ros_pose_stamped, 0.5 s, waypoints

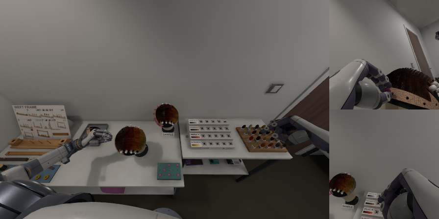R 440 -284 521, 18 63 -76, 96 5 26, 0, tips 21 44 81, 18 48 125, 6 44 75, -10 40 66, -22 39 59. L 393 419 282, 36 -84 -42, -49 21 -85, 5, tips 15 -37 125, 24 -57 126, 6 -57 126, -10 -43 56, -22 -42 51. Base. Head 13 44. Camera 130 19 858, 70 17 -70, 23 -97 0
right_pose: {position: {x: 0.4399, y: -0.2843, z: 0.5213}, orientation: {x: -0.615, y: -0.708, z: -0.314, w: 0.146}}
right_gripper: {position: 0.0000}
right_thumb: {thumb_x: 0.0209, thumb_y: 0.0437, thumb_z: 0.0805}
right_index: {index_x: 0.0176, index_y: 0.0480, index_z: 0.1246}
right_middle: {middle_x: 0.0057, middle_y: 0.0435, middle_z: 0.0747}
right_ring: {ring_x: -0.0099, ring_y: 0.0405, ring_z: 0.0661}
right_little: {little_x: -0.0220, little_y: 0.0390, little_z: 0.0594}
left_pose: {position: {x: 0.3935, y: 0.4189, z: 0.2824}, orientation: {x: -0.320, y: 0.778, z: -0.540, w: 0.008}}
left_gripper: {position: 0.0046}
left_thumb: {thumb_x: 0.0150, thumb_y: -0.0374, thumb_z: 0.1251}
left_index: {index_x: 0.0240, index_y: -0.0571, index_z: 0.1260}
left_middle: {middle_x: 0.0064, middle_y: -0.0569, middle_z: 0.1261}
left_ring: {ring_x: -0.0099, ring_y: -0.0428, ring_z: 0.0560}
left_little: {little_x: -0.0218, little_y: -0.0419, little_z: 0.0512}
base: {forward: 0.0000, left: 0.0000, turn_left: 0.000}
head: {pan: 0.233, tilt: 0.769}

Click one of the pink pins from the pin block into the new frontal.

right_pose: {position: {x: 0.4395, y: -0.2839, z: 0.5217}, orientation: {x: -0.614, y: -0.709, z: -0.313, w: 0.148}}
right_thumb: {thumb_x: 0.0209, thumb_y: 0.0438, thumb_z: 0.0806}
right_index: {index_x: 0.0172, index_y: 0.0480, index_z: 0.1246}
right_middle: {middle_x: 0.0057, middle_y: 0.0433, middle_z: 0.0749}
right_ring: {ring_x: -0.0100, ring_y: 0.0405, ring_z: 0.0660}
right_little: {little_x: -0.0219, little_y: 0.0391, little_z: 0.0593}
left_pose: {position: {x: 0.3886, y: 0.4335, z: 0.2913}, orientation: {x: -0.318, y: 0.777, z: -0.544, w: 0.011}}
left_gripper: {position: 0.0177}
left_thumb: {thumb_x: 0.0151, thumb_y: -0.0299, thumb_z: 0.1242}
left_index: {index_x: 0.0241, index_y: -0.0625, index_z: 0.1256}
left_middle: {middle_x: 0.0064, middle_y: -0.0626, middle_z: 0.1256}
left_ring: {ring_x: -0.0098, ring_y: -0.0406, ring_z: 0.0622}
left_little: {little_x: -0.0218, little_y: -0.0408, little_z: 0.0553}
base: {forward: -0.0001, left: 0.0004, turn_left: 0.000}
